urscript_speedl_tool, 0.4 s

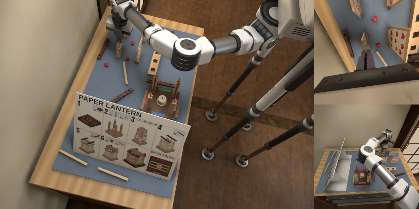R -90 930 785, -5 100 1, 98 5 -21, 4. Base. Camera 1852, 9 90 43, 100 -10 0

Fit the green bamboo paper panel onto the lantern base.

speedl(in_tool([0.001, -0.002, -0.042, -0.01, -0.02, 0.02]), a=5)
rq_move(254)
set_base([0.000, 0.000, 0.000])
